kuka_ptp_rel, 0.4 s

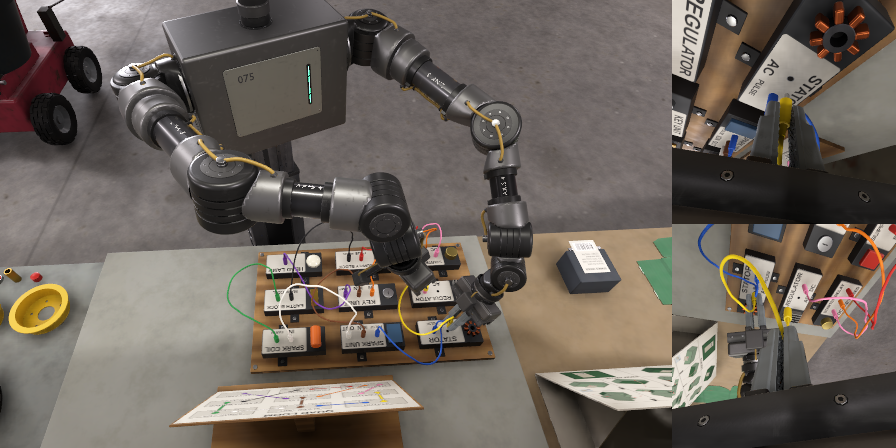R joints 97 -5 -98 61 -66 20 65, 579 97 307, -5 37 -93, -99 -11 0, 2. L joints 83 22 -128 55 -30 37 47, 637 209 93, -2 -47 -88, 100 -6 1, 10. Torso joints 906. Base. Camera 884 -239 1032, -55 28 -79, 45 89 0

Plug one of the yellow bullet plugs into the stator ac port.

R: PTP_REL {A1 -0.01, A2 -0.01, A3 -0.05, A4 -0.13, A5 0.02, A6 0.08, A7 -0.10}
R: GRIP(0.0)
L: PTP_REL {A1 -1.12, A2 -1.81, A3 -1.17, A4 -3.41, A5 -0.17, A6 1.50, A7 -0.72}
L: GRIP(0.0)
